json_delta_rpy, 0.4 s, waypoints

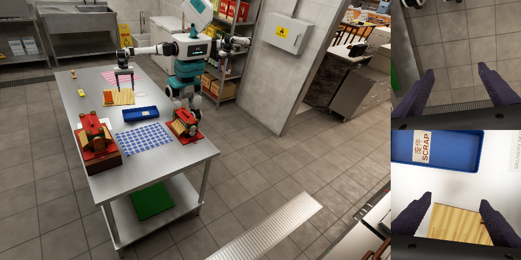R 223 -667 176, 13 -2 -99, -20 -98 0, 88. L 372 125 266, 0 0 -100, -1 100 0, 80. Base. Camera 1658 -1068 1005, -62 47 -63, 54 84 10

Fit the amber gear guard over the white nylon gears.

{"right": {"position": {"x": -119.7, "y": -101.6, "z": -11.2}, "rotation": {"roll": -0.7, "pitch": -2.1, "yaw": -4.6}}, "left": {"position": {"x": 0.0, "y": 0.2, "z": -0.4}}}
